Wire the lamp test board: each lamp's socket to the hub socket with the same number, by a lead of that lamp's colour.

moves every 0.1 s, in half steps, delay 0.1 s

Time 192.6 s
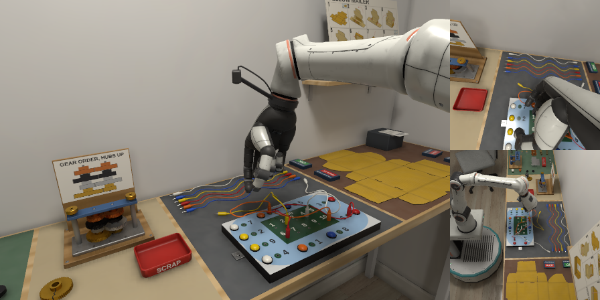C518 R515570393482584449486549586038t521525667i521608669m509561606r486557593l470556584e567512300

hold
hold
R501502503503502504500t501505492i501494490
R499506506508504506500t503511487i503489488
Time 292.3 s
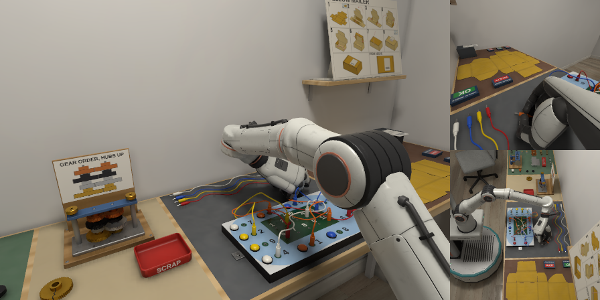C518 R553605461520583552593501463000t525553655i526577656m510563590r486558581l469559573e547537342

hold
Rm500501499r500502499
R503504499
R503498499496496500500
R504492497493490501500
R504478497487482503500
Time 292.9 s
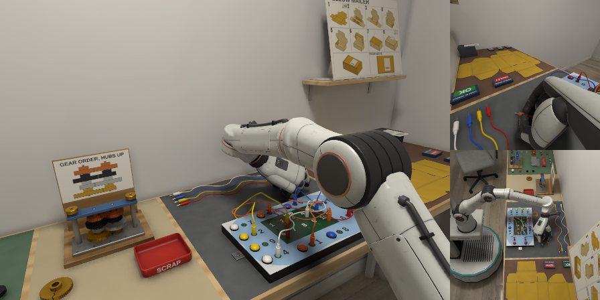C518 R553605461519584551594500465000t525553655i526577657m510564589r486561580l469559572e548537342

R501464494482474504500t500504498i501495498
R499460484479472505500i501496498m500499501r500500501l500500501
R496462473478470504500t500503499i501497499m500499503r500499502l501499502
R491462466478470502500t500504498i501496498m500499504r500499502
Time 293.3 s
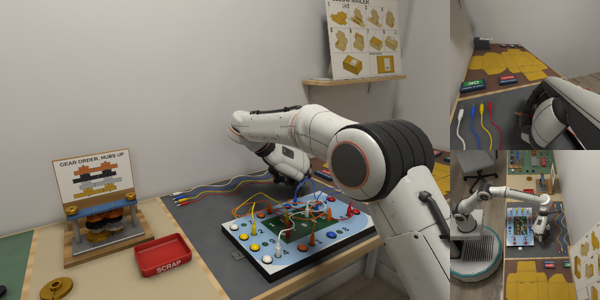C518 R552598458507591541599499484000t525553655i526577657m510564589r486561580l469559573e551532338

R488462462479470501500m500500502
R487462460478472500500t500505498i500495498m500500499r500500499
R489464460479472498500t500506497i500494497r499501498l500501499
R488464462477470497500i501494497m500500498
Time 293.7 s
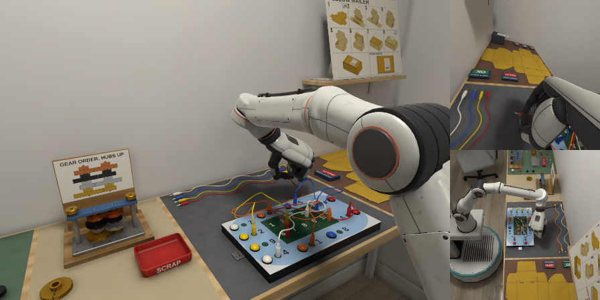C518 R549591449499597526600499506000t525553655i526577657m510563591r486560581l469558574e554526330

R488464462478472495500t500507497l500501499
R488466462479472493500t501507497m500501499
R489468460479470493500r500501499
R487468460479470493500
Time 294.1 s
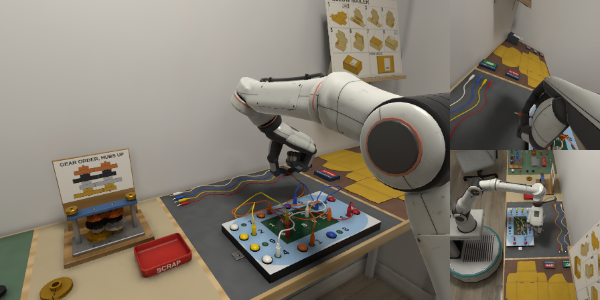C518 R546584440499600509596498529000t525553655i526577657m510564590r485561580l469559573e555522325

R486472461480472492500
R485476463480472490500
R486478461481472488500
R486478461482472486500t500506497m500500499
